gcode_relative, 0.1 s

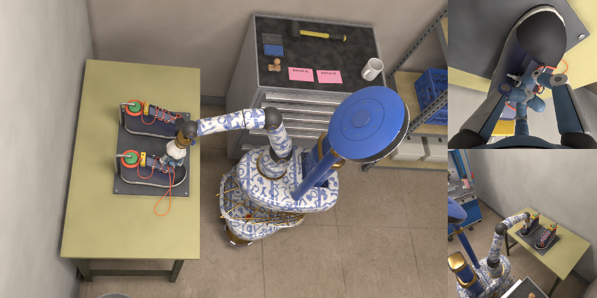R 584 112 122, 30 20 -93, -15 98 16, 13, tips 0 26 101, 8 2 136, -8 2 137. Base. Camera 627 930 1962, -14 -44 -89, -99 -2 17

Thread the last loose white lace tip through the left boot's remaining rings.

G91 G1 X0.0 Y0.0 Z0.0 A0.0 B0.0 C0.0 S0.0
M100 (thumb) 0.0 0.7 -0.9
M100 (index) 3.2 1.1 1.3
M100 (middle) -2.2 0.1 1.4
